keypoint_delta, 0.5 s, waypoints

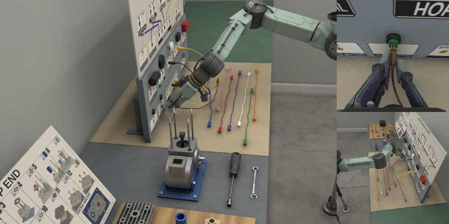R -55 754 1298, -67 73 14, 21 0 98, 11. Base. Camera 812, -4 52 86, 100 8 0

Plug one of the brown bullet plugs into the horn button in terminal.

R496500501501498511496498489 B500500500
